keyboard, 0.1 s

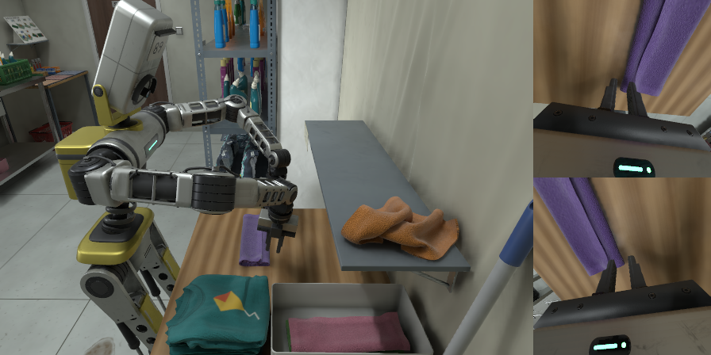R 14 671 868, -13 98 11, 98 15 -15, 22. L 8 683 1094, -15 99 -1, -99 -15 -2, 19. Base. Camera 1559, 0 45 89, 100 1 0

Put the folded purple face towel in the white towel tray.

R> a1 r3 k1 e3 L> r4 s1 l1
